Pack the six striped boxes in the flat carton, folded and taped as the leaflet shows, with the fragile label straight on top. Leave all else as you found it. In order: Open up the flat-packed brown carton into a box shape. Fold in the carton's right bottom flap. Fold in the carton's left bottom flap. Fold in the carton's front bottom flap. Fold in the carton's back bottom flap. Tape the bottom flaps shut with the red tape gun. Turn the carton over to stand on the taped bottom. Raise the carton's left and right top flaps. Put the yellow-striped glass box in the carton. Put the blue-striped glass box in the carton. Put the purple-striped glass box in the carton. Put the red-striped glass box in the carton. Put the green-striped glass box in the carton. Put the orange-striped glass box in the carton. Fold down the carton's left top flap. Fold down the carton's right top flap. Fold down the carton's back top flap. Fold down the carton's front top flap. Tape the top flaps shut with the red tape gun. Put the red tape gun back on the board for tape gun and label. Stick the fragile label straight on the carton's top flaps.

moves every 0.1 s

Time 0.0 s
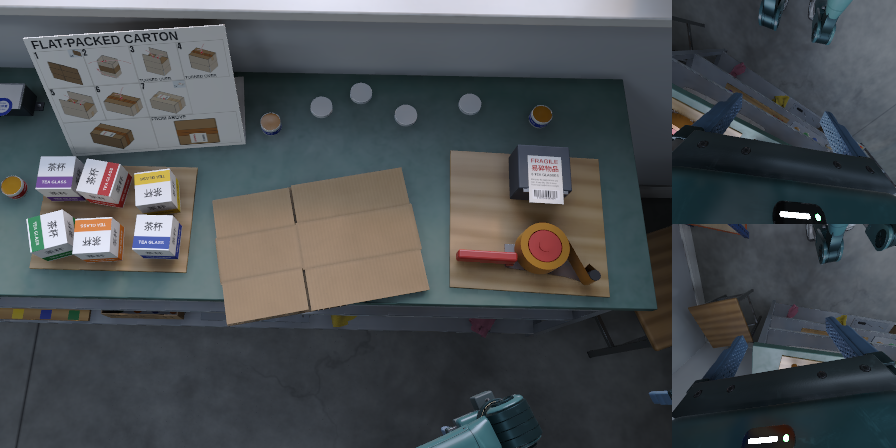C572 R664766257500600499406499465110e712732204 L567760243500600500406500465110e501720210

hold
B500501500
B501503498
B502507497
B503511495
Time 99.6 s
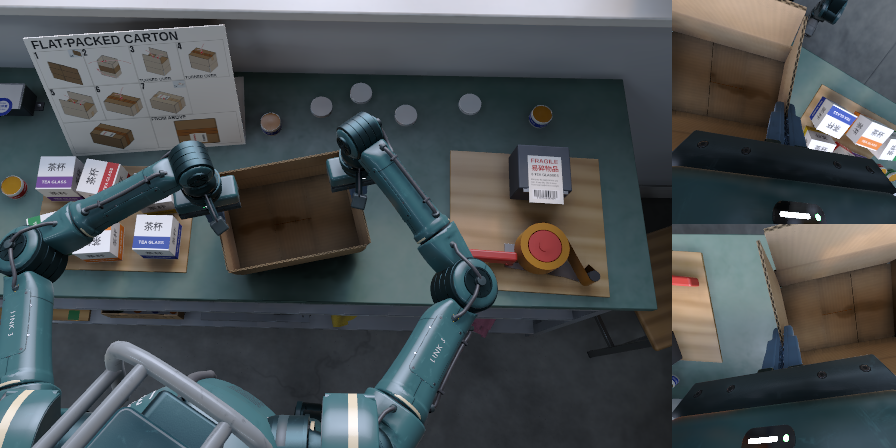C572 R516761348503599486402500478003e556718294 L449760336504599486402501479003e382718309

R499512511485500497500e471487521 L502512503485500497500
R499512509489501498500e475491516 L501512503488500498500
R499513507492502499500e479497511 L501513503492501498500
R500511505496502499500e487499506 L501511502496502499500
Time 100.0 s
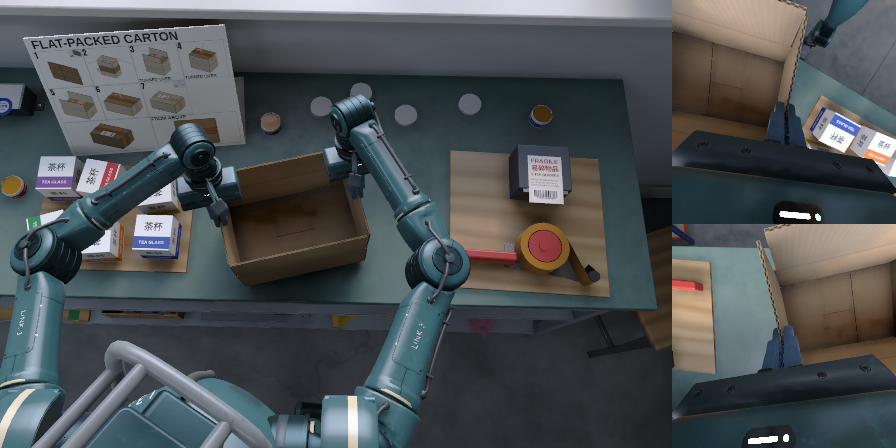C572 R516767352508594467403500476003e545714301 L449766338508594468403500477003e386721309

R500508503 L501508500498502499500
R500504502 L501504499499502500500
hold
hold
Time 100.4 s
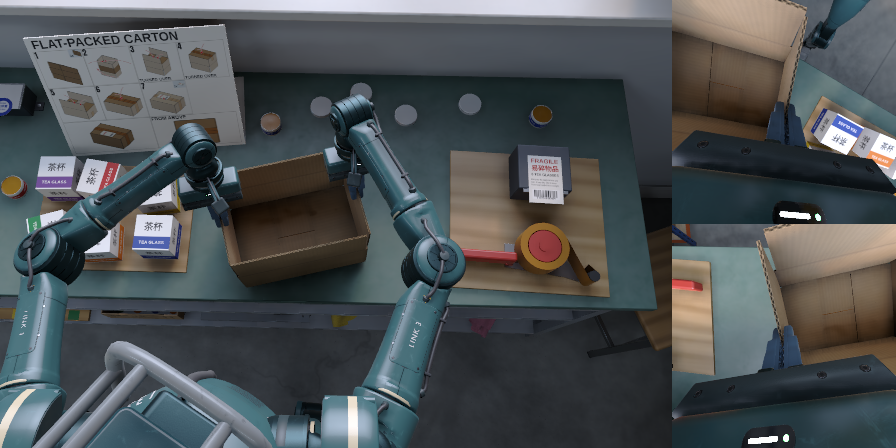C572 R516768352508594467403500476003e544714302 L449767339508594467403500476003e387721309

R502503502501502500540 L498501498500502500540
R505503502501502500540 L495500497500502500540
R510501502502502500540 L490500498501501500540
R514500503502502501540 L486500498502501500540
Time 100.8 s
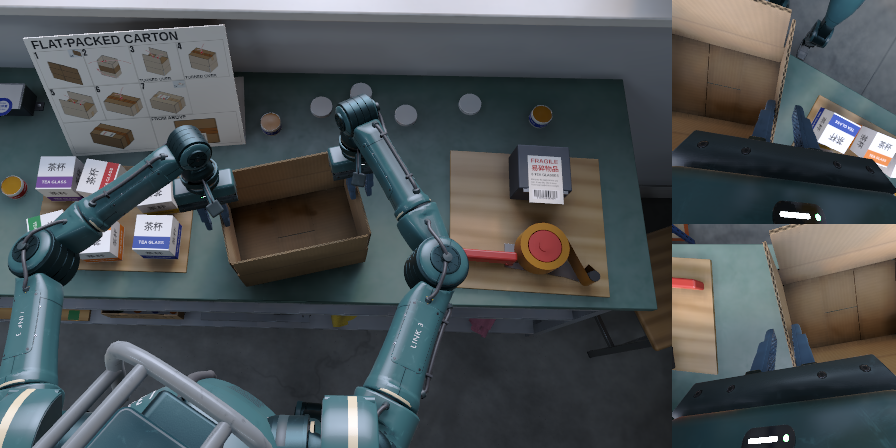C572 R519768353507595468403500477027e545714302 L446767338508594468403500478030e385722308

R518501504503501501538 L482501496503501501535
R521503505504500501500 L479503495504500501500
R525506505506500500500 L476506495506500502500
R526510505507500500500 L474509494506500502500
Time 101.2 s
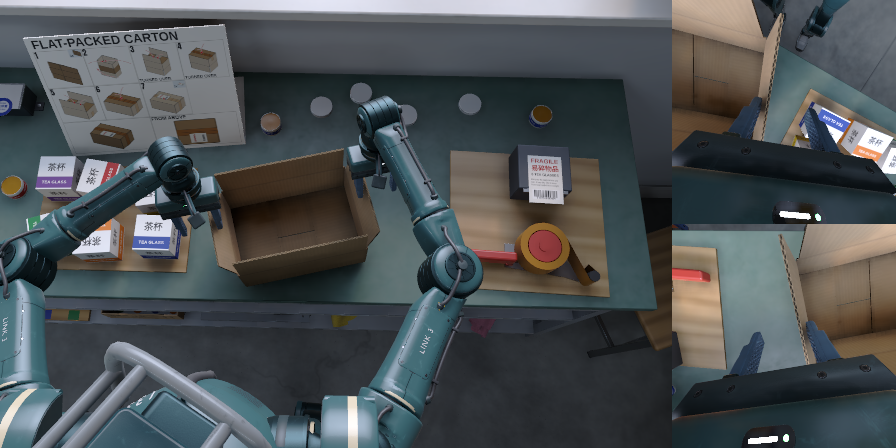C572 R526769355506596474403499477060e550714299 L439768336507596474402501478061e375723306

R525513505507501501500 L476513495506500502500
R523515505506501500500 L478515495505500502500
R517513503504500500500 L484513497504500502500
R510508502503500499500 L489509498502500502500
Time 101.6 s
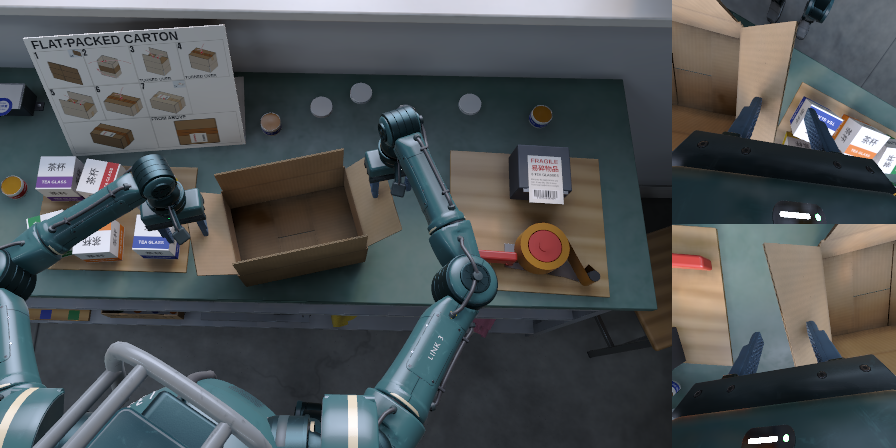C572 R535774357503598483403499478061e556716295 L430773334505598483402501479061e366725301

R503499500 L497499500
R496489499501500499500 L504489502501499502500
R489476498502500500500 L512476504502499502500
R485465496504500500500 L516466505504500502500e513480512
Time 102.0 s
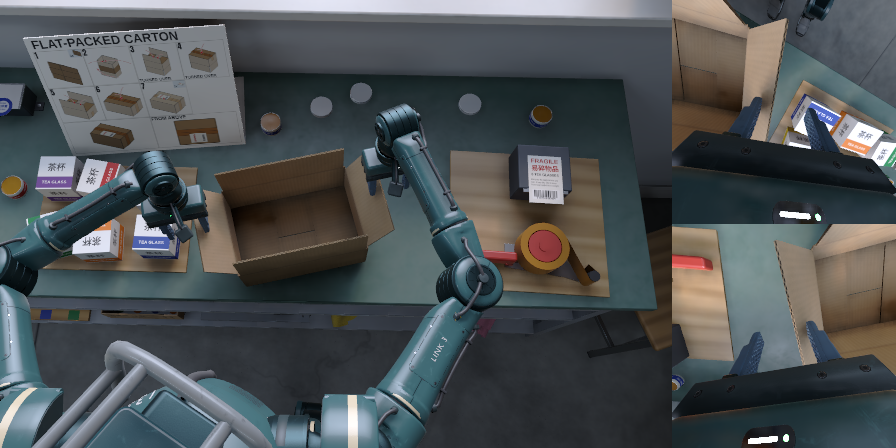C572 R532767356503599486403500478061e558715294 L433766335504599485402500478060e368723303

R485460496507500501500 L516460504508500502500e508469512
R487460496510500502500 L512460503511500502500e504468509
R492469498509500502500 L508469501509500502500e504477506
R495479499507500502500 L505480501506500502500e503481504
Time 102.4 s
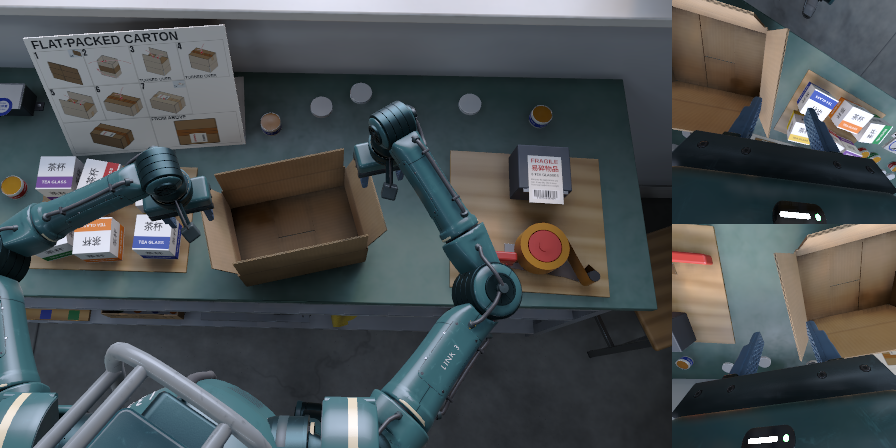C572 R528753355501600498403500478061e563710291 L438751336500600498402500478060e370711306

R497490500 L502491501503500501500
hold
R499500500500500500500
hold
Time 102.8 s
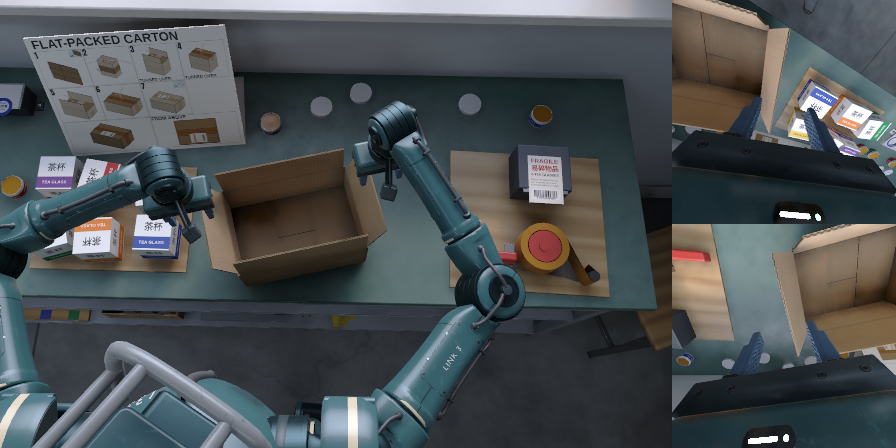C572 R527751355500600500403500478061e564709290 L438750336500600500402500478060e370708307

hold
B500500499
B500498491
B500496475
B501494458
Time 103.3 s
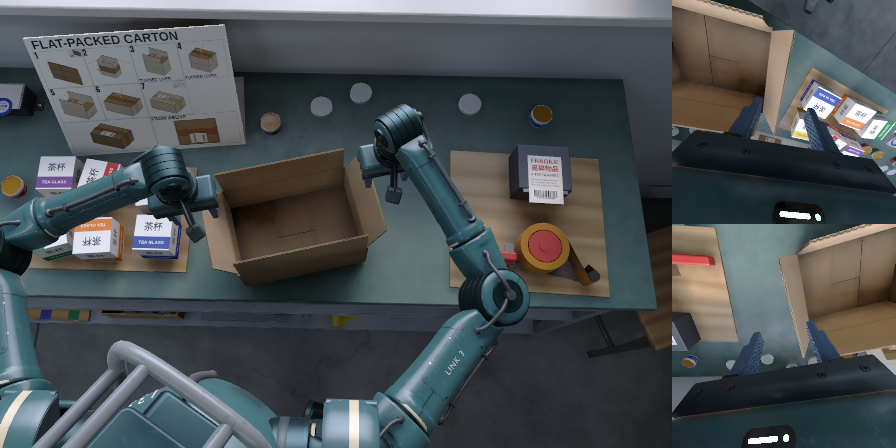C572 R531751353500600500402500481061e567709287 L442750337500600500402500481060e374708309

B501492444
B501490436
B501490433
B501490437
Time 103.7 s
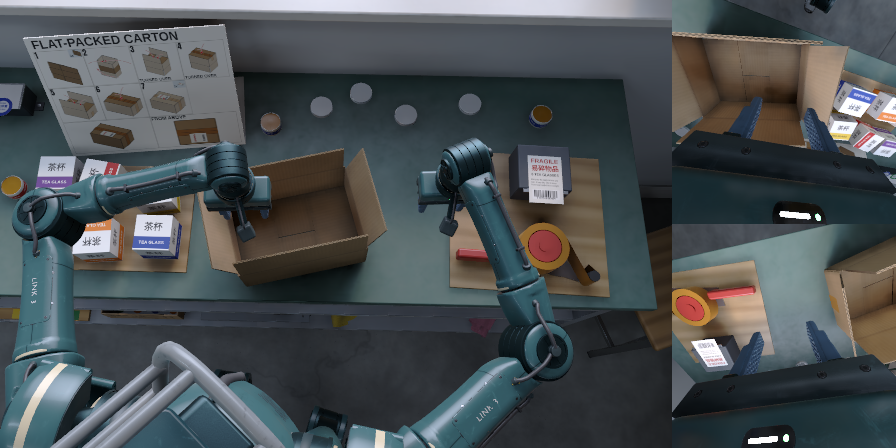C572 R558751337500600500400500499061e581709266 L467750337500600500400500499060e395709323

B501492445
B501494458
B501496475
hold
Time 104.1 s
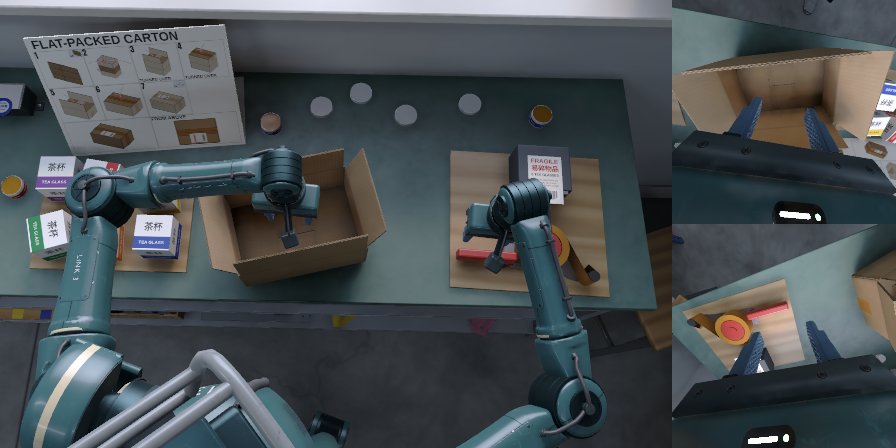C572 R575751323500600500401500511061e588709249 L485750335500600500401500511060e412708330

hold
hold
hold
hold
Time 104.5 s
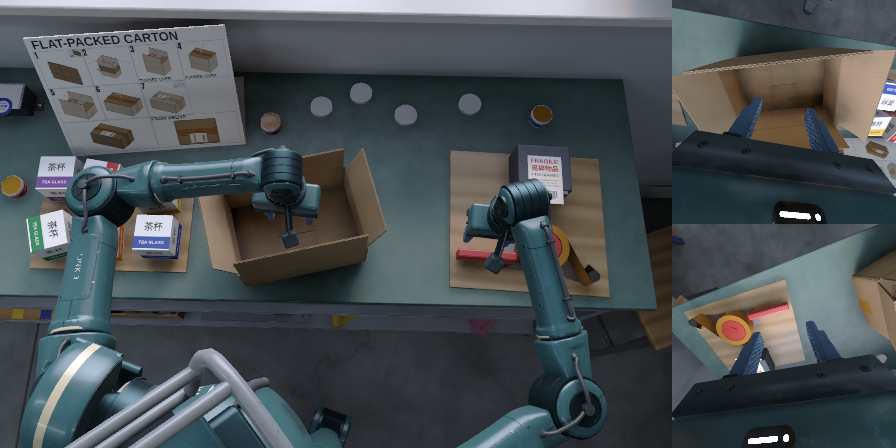C572 R575751323500600500401500512061e588709250 L485750335500600500401500512060e411708330

L494500502500499500540
L485501505501499500500
L473501509501498500500
L463501513502496500500
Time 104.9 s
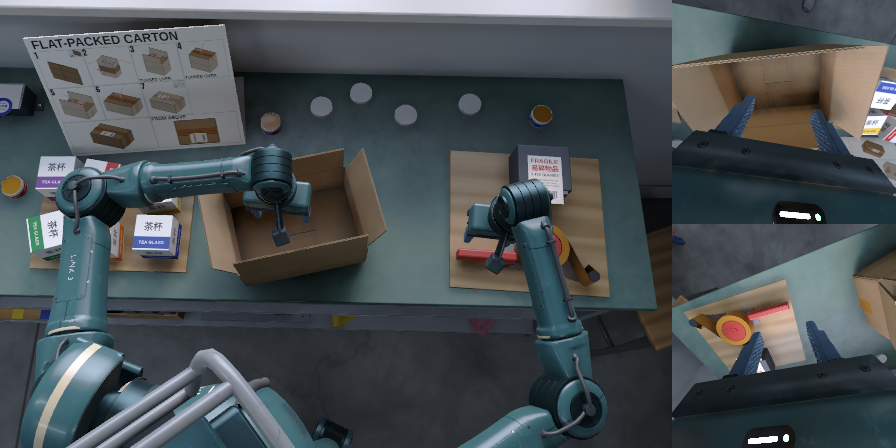C572 R575751323500600500401500512061e588709250 L481750336500600501401500511079e405709330

L456501516502495500500
L453502516502496500500
L452502516502496500500
L452501517502495500500
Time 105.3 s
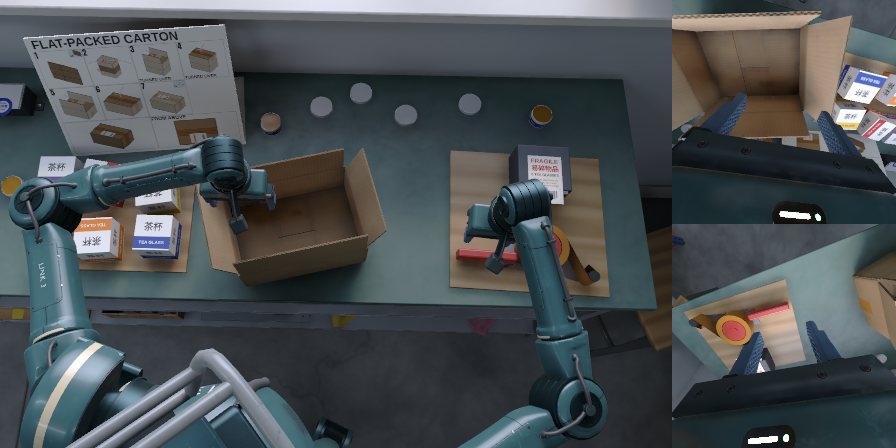C572 R575751323500600500401500512061e588709250 L462751343500600504400500504100e387709325

L452501517502495500500e461495483
L452502516502495501500e462494481
L452502517502495501500
L452502517503495500500
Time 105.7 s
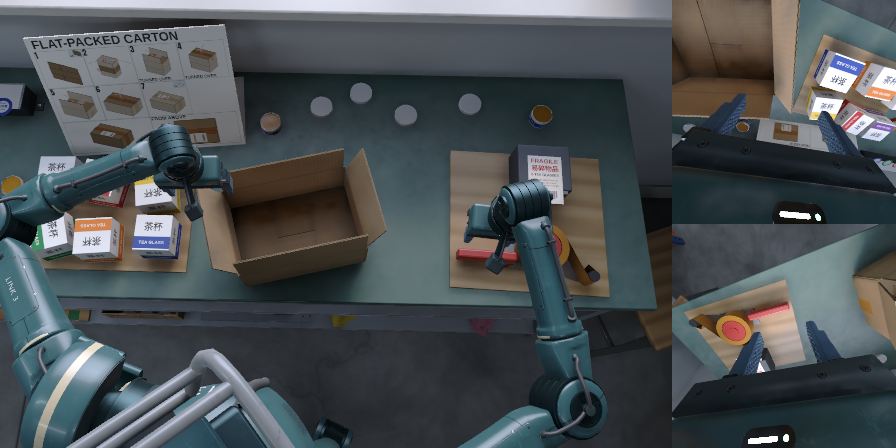C572 R575751323500600500401500512061e588709250 L441751350499600507400500497100e371707317

L453502516503495500500
L454503516502496500500
L457509515502496500500
L462518513502496500500
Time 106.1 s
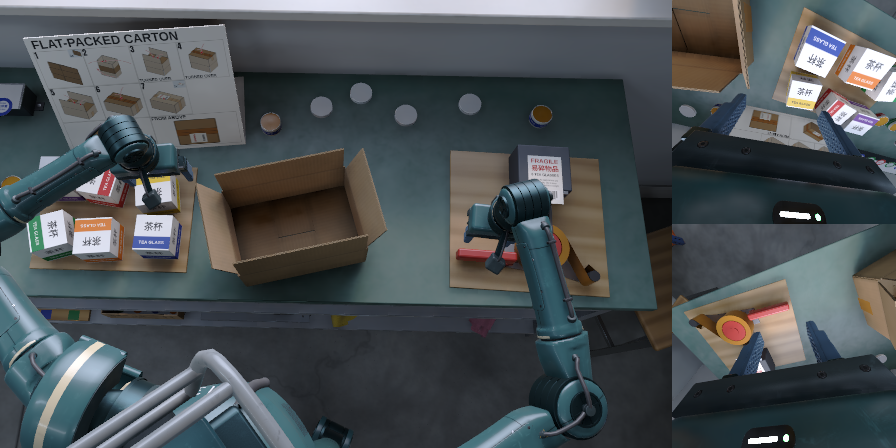C572 R575751323500600500401500512061e588709250 L419753358499599511401500489100e359706308

L470529510502497501500
L477537509501498501500
L481541507501498500500
L484539505
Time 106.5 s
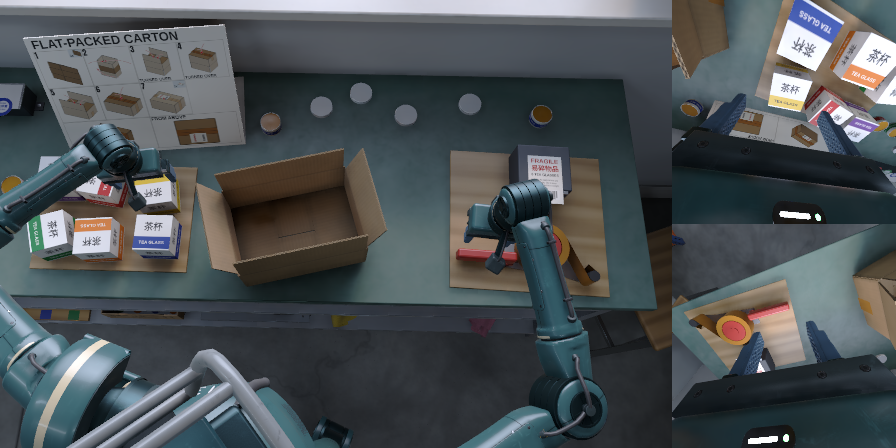C572 R575751323500600500401500512061e588709250 L408768362498599513401500485100e355709303

L489529503501499500500
L493519502
L497509501
hold
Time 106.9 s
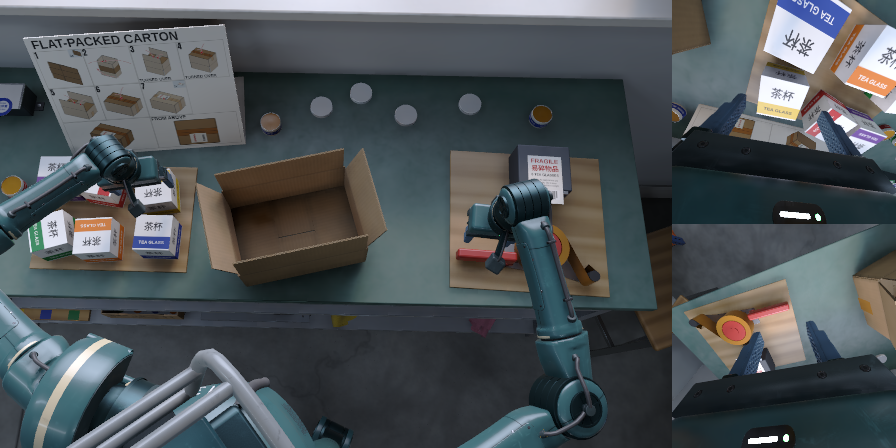C572 R575751323500600500401500512061e588709250 L404777363498599514401500485100e354710302

hold
L500503501
L500507503
L501513504e504502504
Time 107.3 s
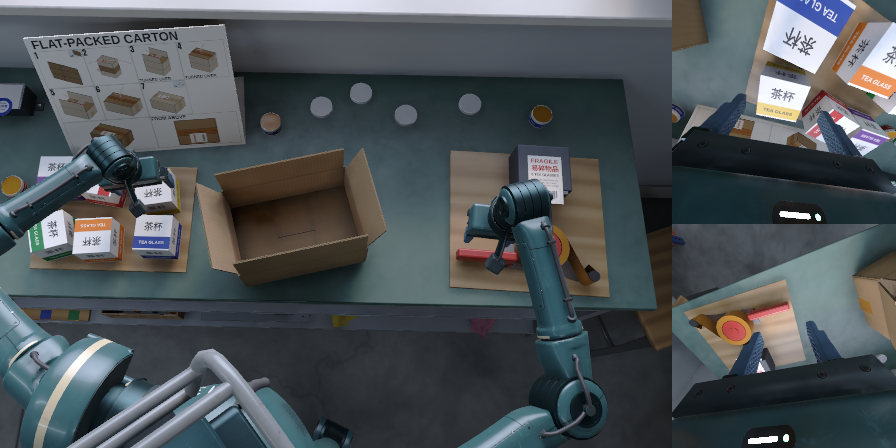C572 R575751323500600500401500512061e588709250 L404779364498599514401500484100e355711302

L501518504500501500500e505503505
L500521504e505504505
L500521503500501500500
L500519502
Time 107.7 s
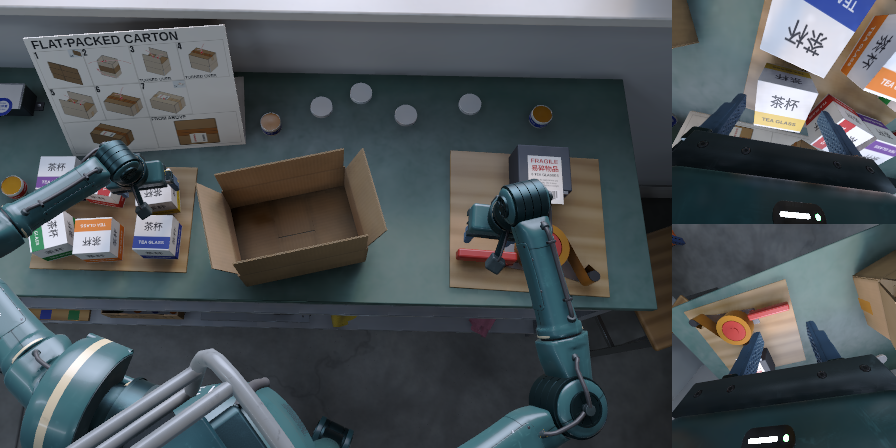C572 R575751323500600500401500512061e588710250 L404788365498599514401500486100e357713304

L500517501
L500512500
L500507500
L500504500
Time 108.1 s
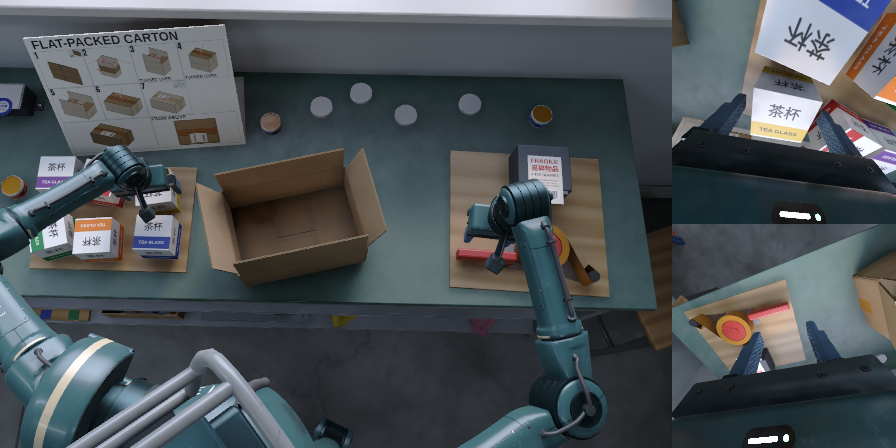C572 R575751323500600500401500512061e588709250 L404793366498599514401500486100e358715305

hold
L500500500
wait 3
L500500500500500500497
hold
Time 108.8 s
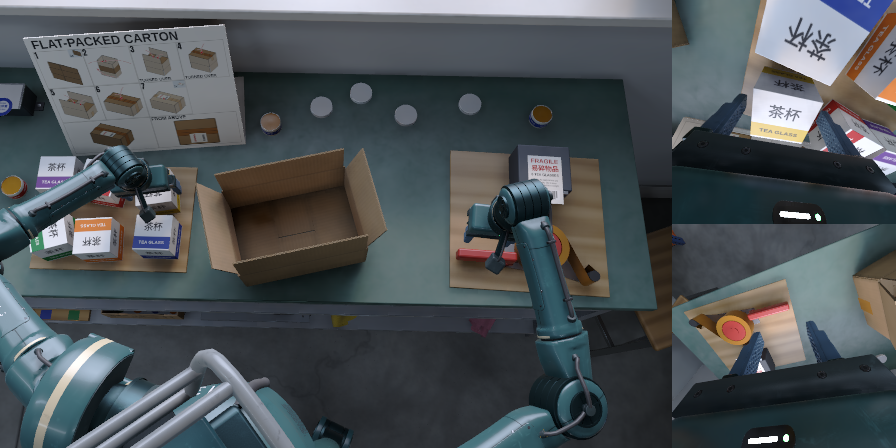C572 R575751323500600500401500512061e588709250 L404793366498599514401500486097e358715305

L500500500500500500497
hold
L500500500500500500497
hold
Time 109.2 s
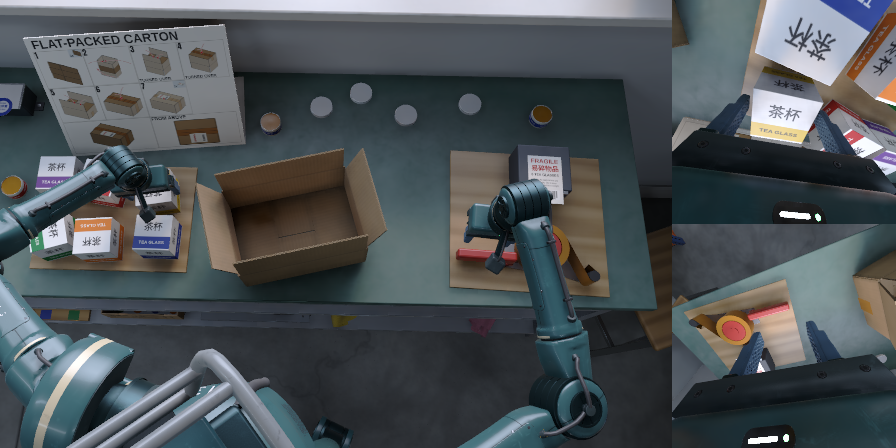C572 R575751323500600500401500512061e588709250 L404793366498599514401500486091e358715305

L500500500500500500497
hold
L500500500500500500497
hold
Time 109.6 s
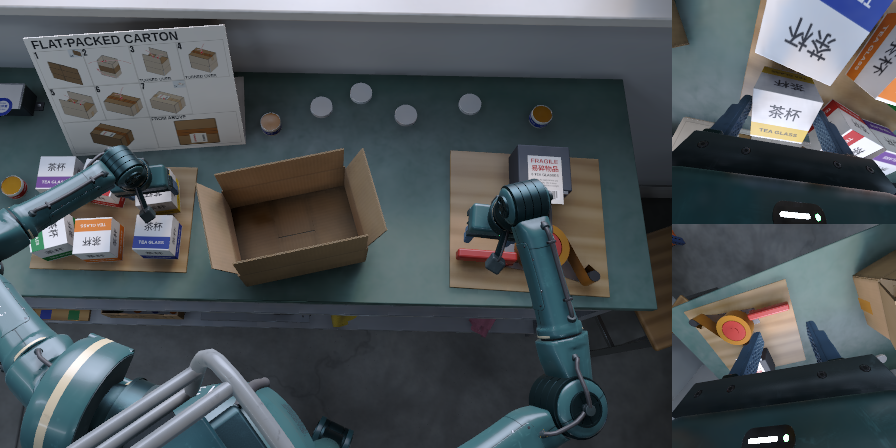C572 R575751323500600500401500512061e588709250 L404793366498599514401500486085e358715305

L500500500500500500497
hold
L500500500500500500497
hold
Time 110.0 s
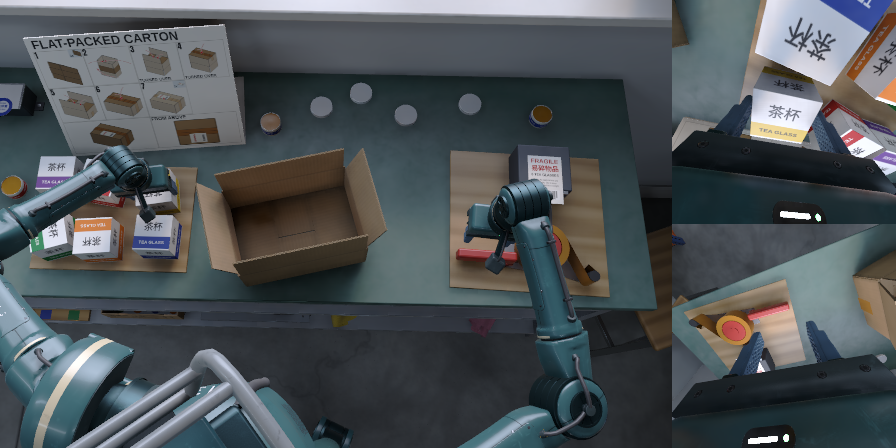C572 R575751323500600500401500512061e588709250 L404793366498599514401500486080e358715305

L500500500500500500497
hold
L500500500500500500497
hold
L500496500
L500489500
L500476500
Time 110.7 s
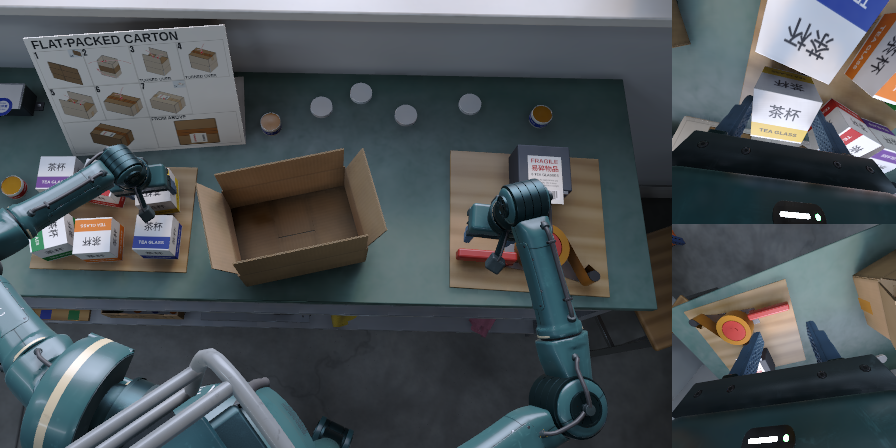C572 R575751323500600500401500512061e588709250 L404791366498599514401500486079e358714304

L501463500
L502454500
L503449500
L505448499
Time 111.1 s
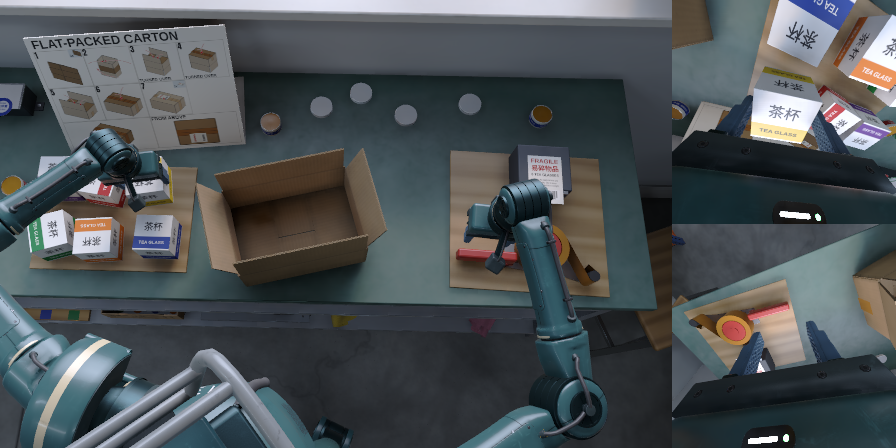C572 R575751323500600500401500512061e588709250 L405773365498599514401500486079e355709303

L508448498
L511449497500499500500
L514449497
L516453496e509488511
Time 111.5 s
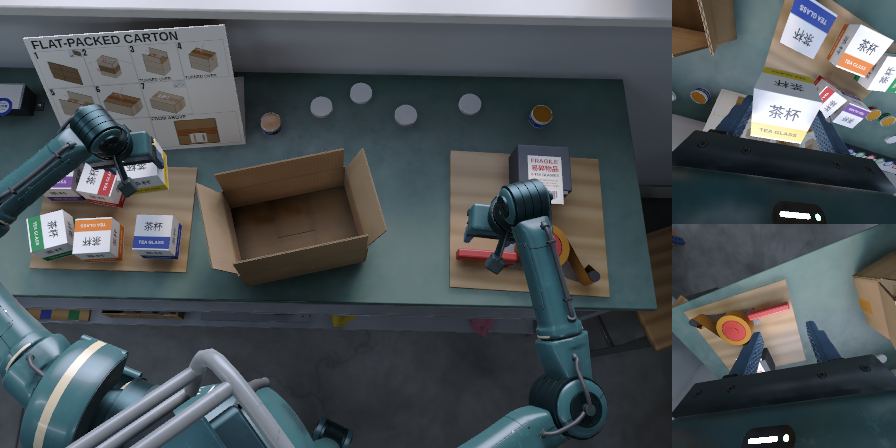C572 R575751323500600500401500512061e588709250 L409751364498599514401500485079e357706305

L520458494500499500500
L527468492
L537480489500498500500
L544491487
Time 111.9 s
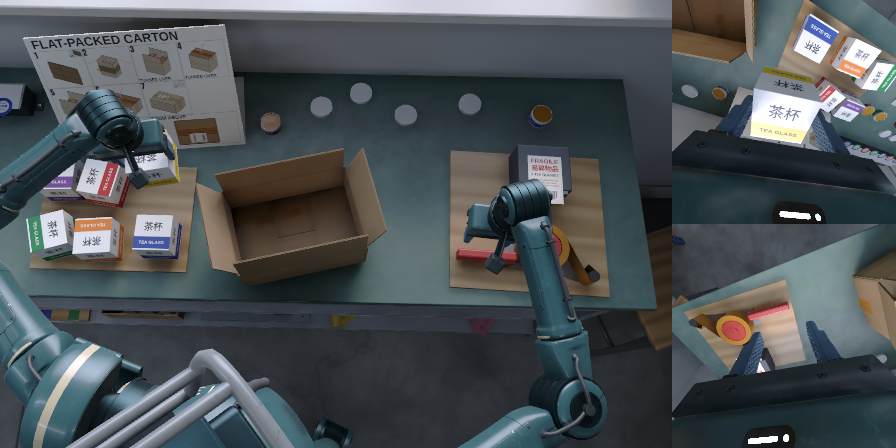C572 R575751323500600500401500512061e588709250 L421737360498599513401500483079e363702311

L548497486501498500500
L550499485501498500500
L551500484500498500500e533498521
L550500484500498500500e535489520
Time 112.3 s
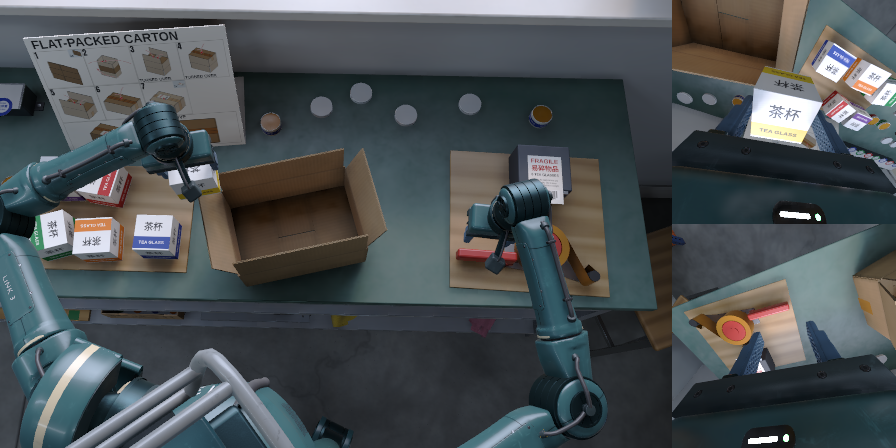C572 R575751323500600500401500512061e588709250 L442736354497599514402500480079e376702321

L550500485500498500500e537489519
L546503486500498500500e537496516
L541509487500498500500e534502512
L531519491e525506508
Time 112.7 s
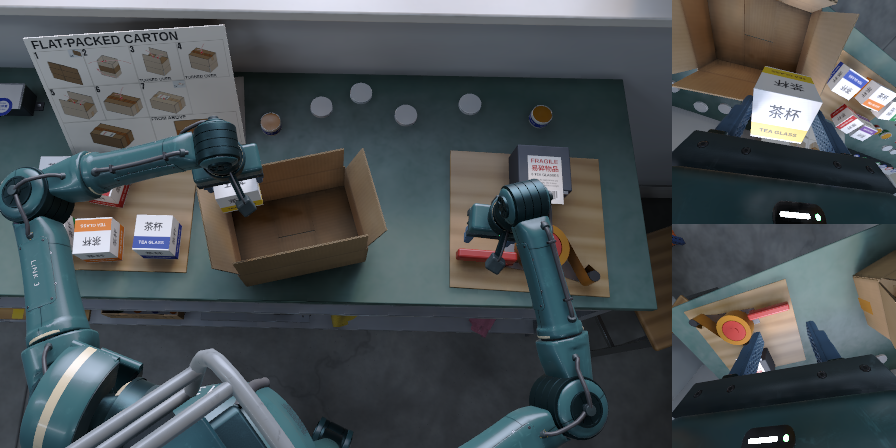C572 R575751323500600500401500512061e588709249 L462738348496599513403499477079e392700327

L518528495
L508530497
L502524498
L500515500
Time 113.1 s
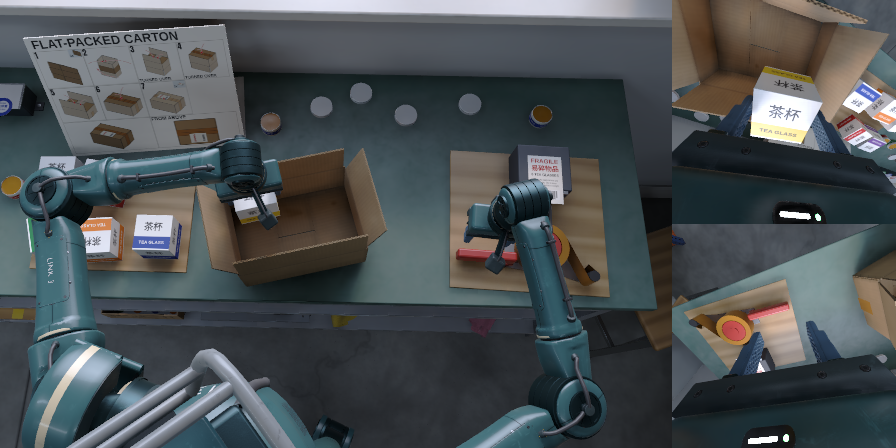C572 R575751323500600500401500512061e588710250 L467749346496599513403500477079e396705328

hold
L500501500
hold
hold
L500506501
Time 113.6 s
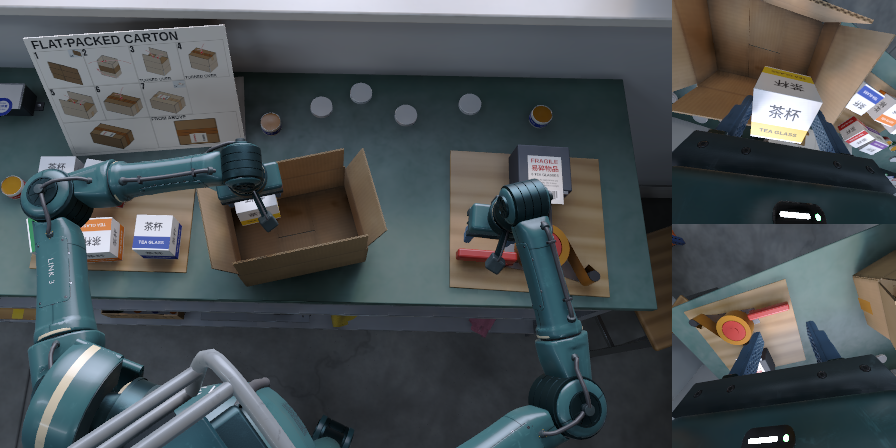C572 R575751323500600500401500512061e588710250 L467751346497599513403500477079e395706328

L499515503500499500500
L498527505499499501500
L499534507499499501500
L500538506499499501500
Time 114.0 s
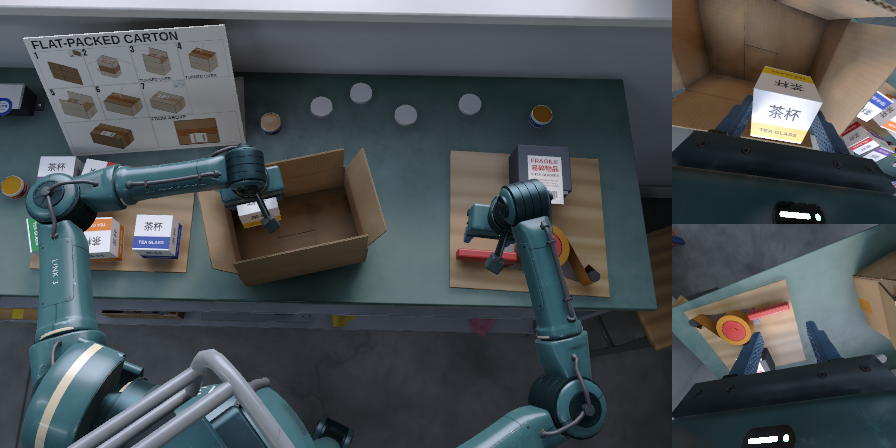C572 R575751323500600500401500512061e588710250 L467762349496599512403499476079e396711328

L499538504
L499535502
L500532500500500500500e501512497
L500531500e503509498
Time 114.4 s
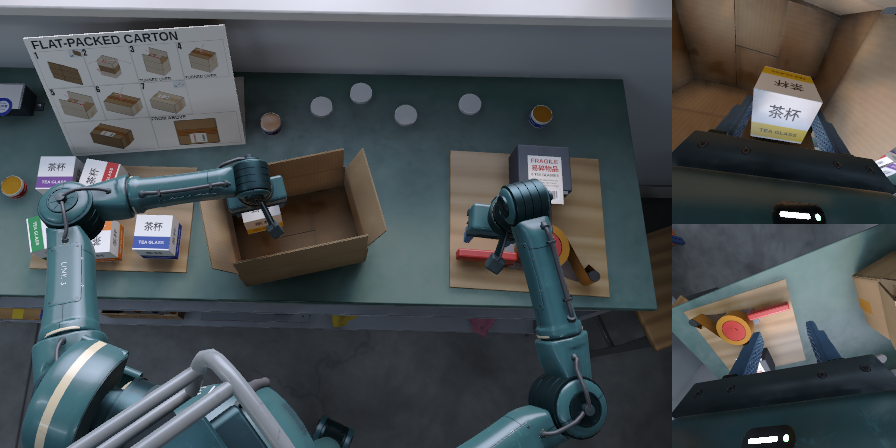C572 R575751323500600500401500512061e588710250 L467777350495599511403498475079e396718327

L500530500
L499529499
L500525499
L500519500
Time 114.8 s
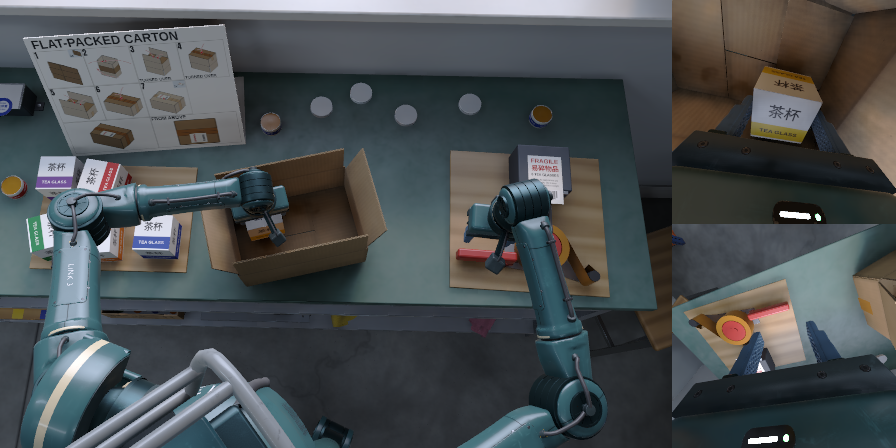C572 R575751323500600500401500512061e588710250 L467790350495599511403498475079e397722326

L500513500
hold
L500501500
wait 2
L500501500500500500507
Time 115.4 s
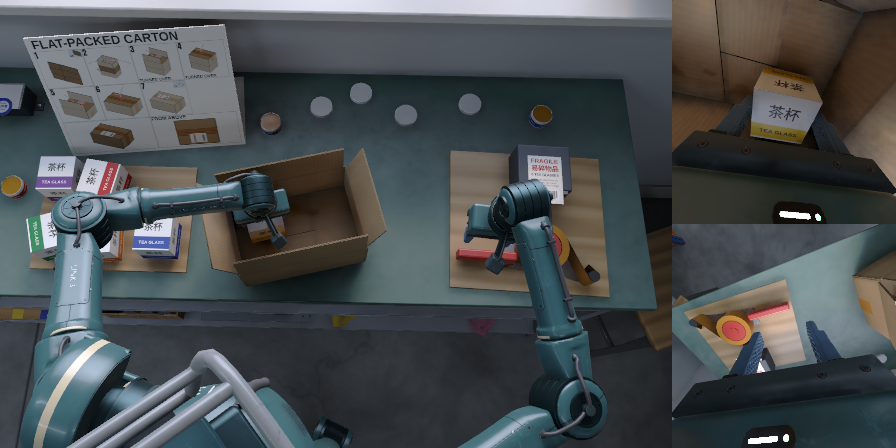C572 R575751323500600500401500512061e588709250 L467793350495599511403498475079e398724325

hold
hold
hold
L500497499
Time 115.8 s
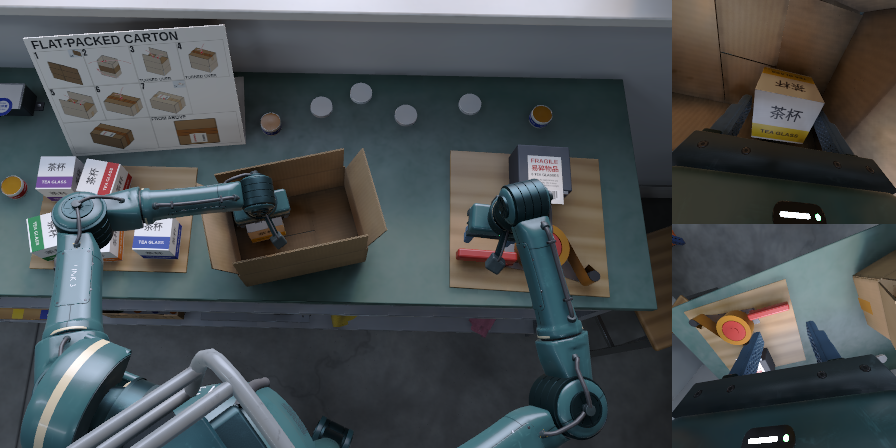C572 R575751323500600500401500512061e588710250 L467793350495599511403498475086e398724325

L500492499
L500483500
L501471500
L501460499
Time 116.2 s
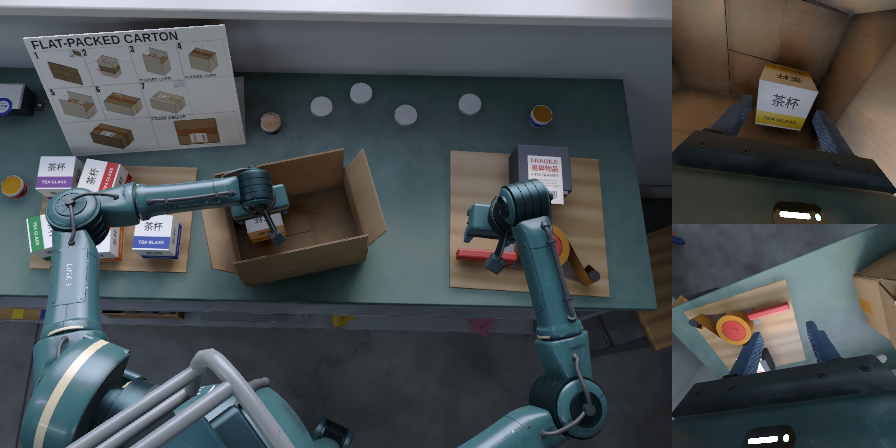C572 R575751323500600500401500512061e588710250 L467784349495599512403498475086e397721326

L501453497e497477505
L500449497
L500447497
L495452496
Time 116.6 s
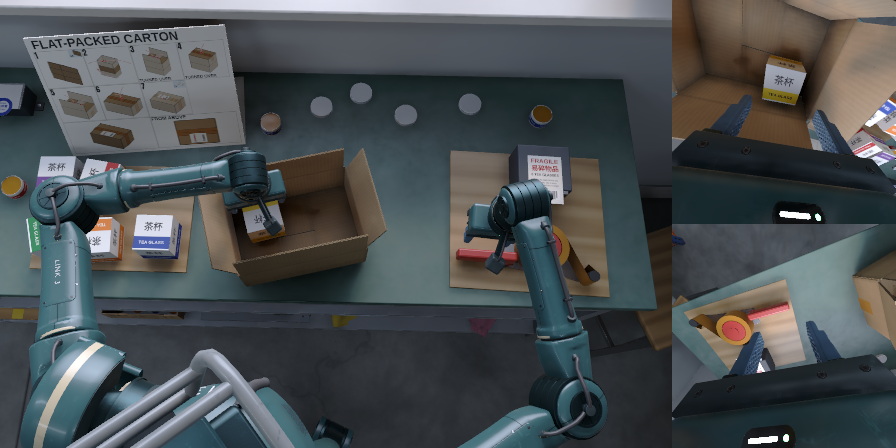C572 R575751323500600500401500512061e588710250 L467762348495599512403498475086e396712328

L486461495499502500500
L473474494499504500500
L460487493500505500500
L452496492500506500500
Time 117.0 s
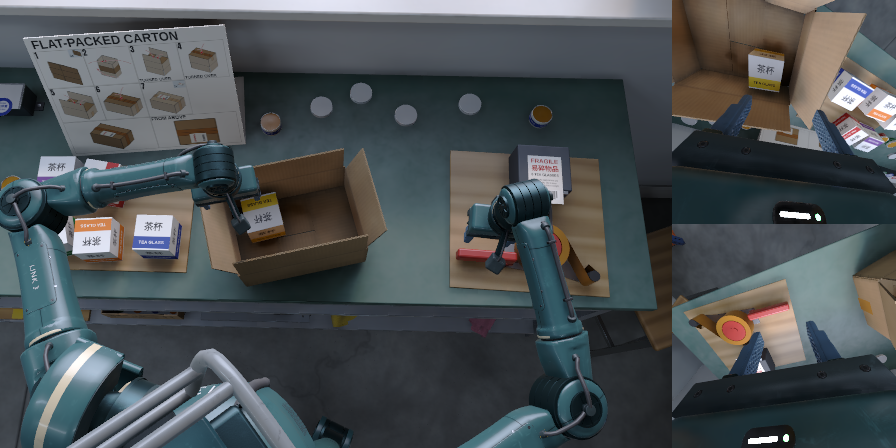C572 R575751323500600500401500512061e588710250 L456752346496599512402498480086e385707325

L448499491500507499500e449494474
L447500491500507499500
L447500492500506500500
L449504492500506500500
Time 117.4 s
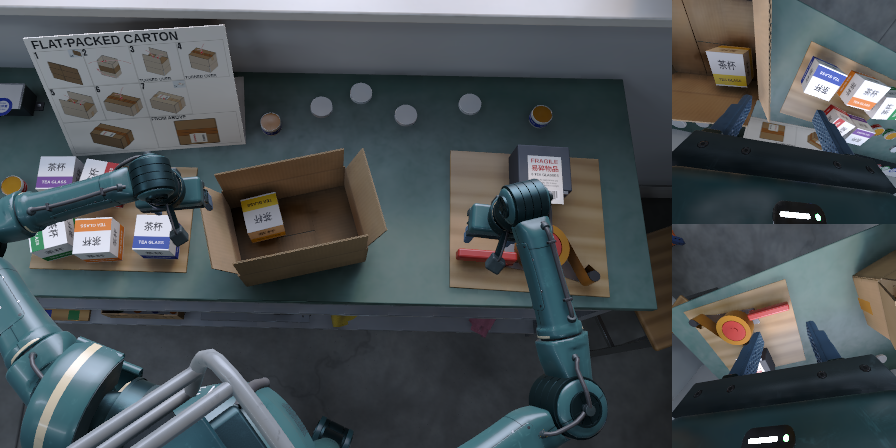C572 R575751323500600500401500512061e588710250 L431752342498599513400499491086e363705311

L454510492500506500500
L459520493500506500500
L466532494500504500500
L472540494500503500500
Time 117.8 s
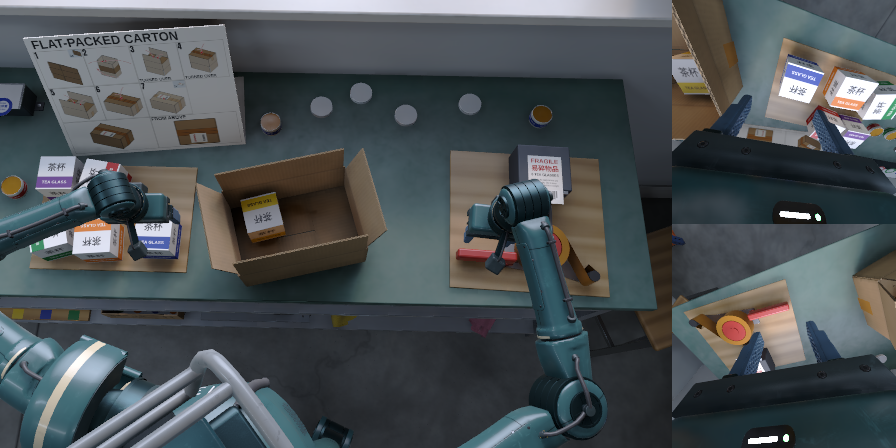C572 R575751323500600500401500512061e588710250 L414763339500599514400500498086e350704296

L476543495500503500500
L481536496500503500500
L487526497
L493515498
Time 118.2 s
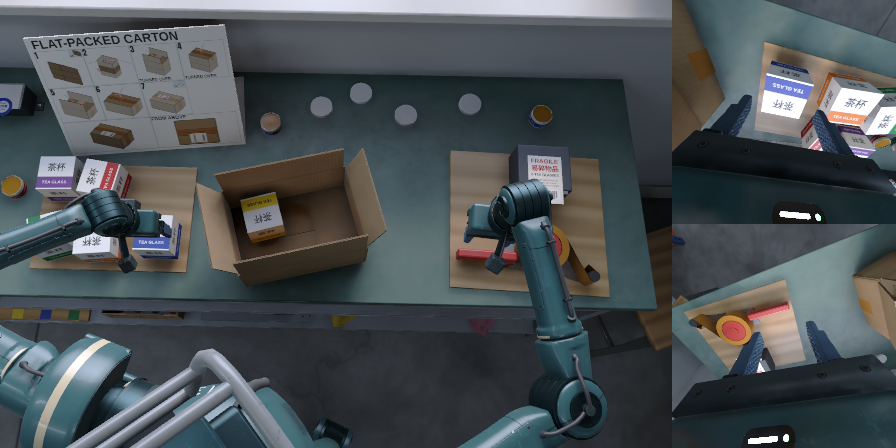C572 R575751323500600500401500512061e588710250 L407777337500599514400500502086e346704290

hold
hold
hold
L500503501500500500514
L500507502
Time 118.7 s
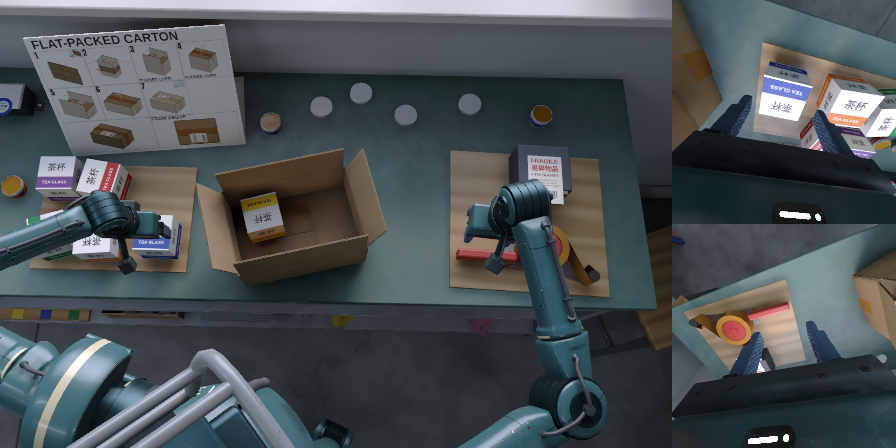C572 R575751323500600500401500512061e588710250 L407778337500599514400500502086e346704290

L499513503500501500500
L499518504
L499521504
L499522503
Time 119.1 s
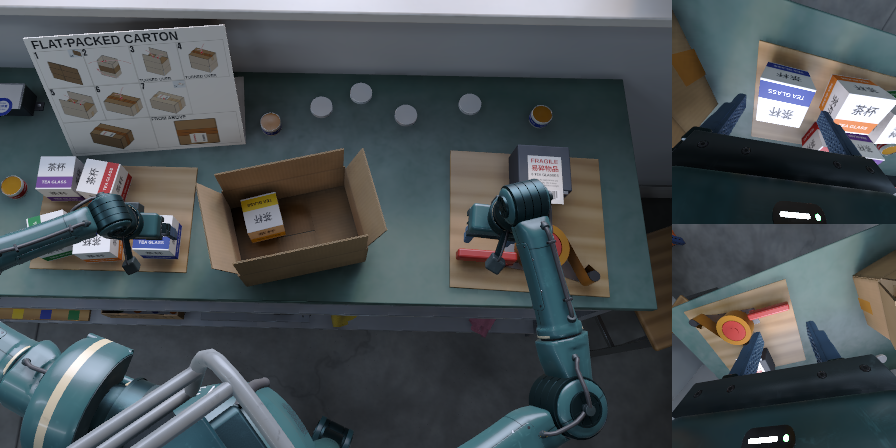C572 R575751323500600500401500512061e588710250 L406785339500599514400500503100e347706292

L499520502
L500516501
L500511500500501500500
L500508499
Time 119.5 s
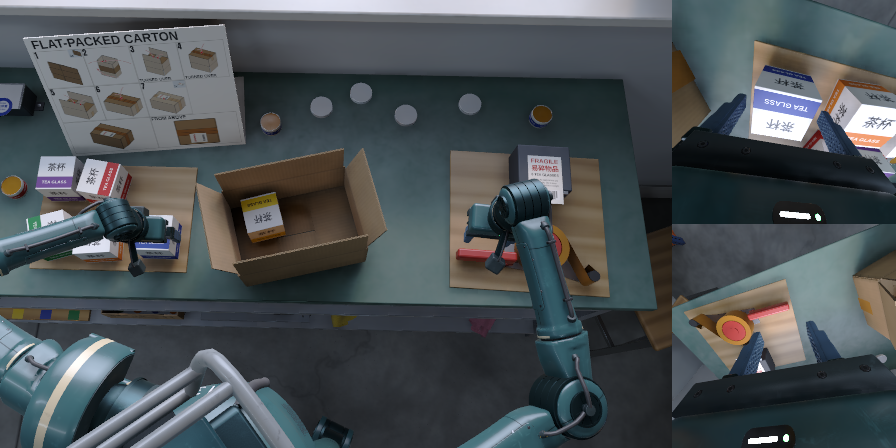C572 R575751323500600500401500512061e588710250 L406792339500599514400500503100e348708293

hold
L500501500
hold
hold
L500500500500500500497
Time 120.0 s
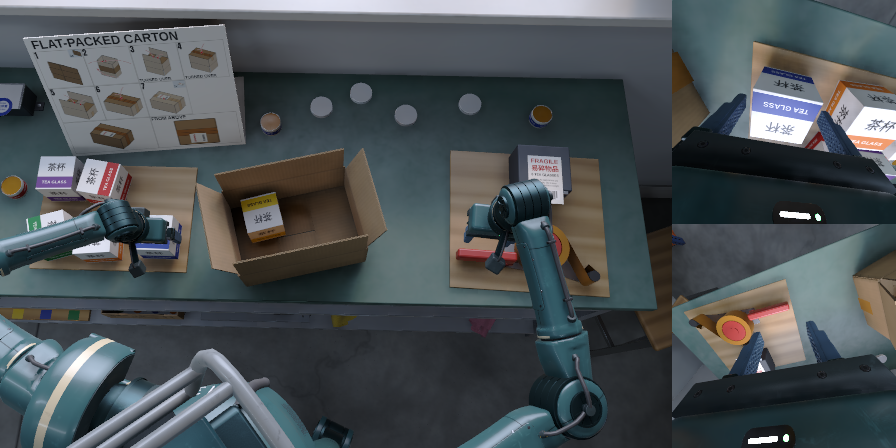C572 R575751323500600500401500512061e588710250 L406793339500599514400500503100e348709294

hold
L500500500500500500497
hold
L500500500500500500497
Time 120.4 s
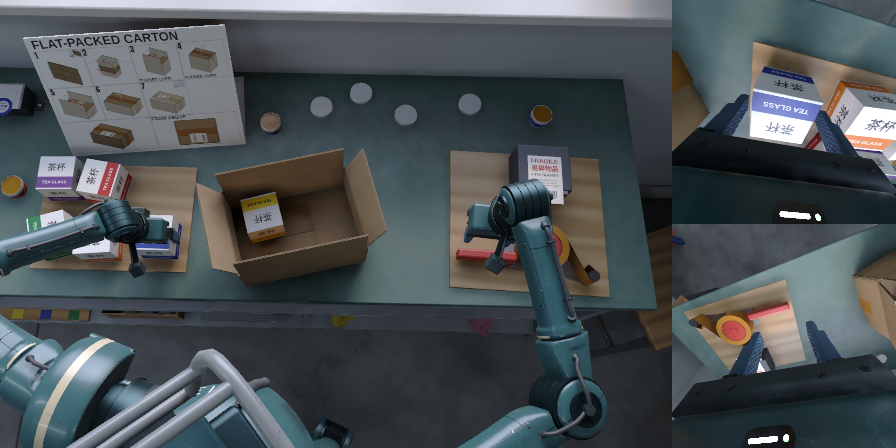C572 R575751323500600500401500512061e588710250 L406793339500599514400500503094e348709294

hold
L500500500500500500497
hold
L500500500500500500497
